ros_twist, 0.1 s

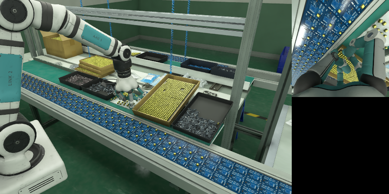R 529 49 63, 7 -5 -100, 100 1 7, 30, tips 0 28 100, 26 -9 109, 8 11 147, -16 21 108, -14 -4 147. Base. Camera 77 -656 565, 54 69 -49, 78 -62 -2

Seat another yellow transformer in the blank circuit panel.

twist: {linear: {x: 0.113, y: 0.206, z: 0.001}, angular: {x: 0.00, y: -0.02, z: 0.34}}
gripper: {position: 0.030}
thumb: {thumb_x: 0.000, thumb_y: 0.000, thumb_z: 0.000}
index: {index_x: 0.000, index_y: 0.000, index_z: 0.000}
middle: {middle_x: 0.000, middle_y: 0.000, middle_z: 0.000}
ring: {ring_x: 0.000, ring_y: 0.000, ring_z: 0.000}
little: {little_x: 0.000, little_y: 0.000, little_z: 0.000}
cmd_vel: {linear: {x: 0.000, y: 0.000}, angular: {z: 0.00}}
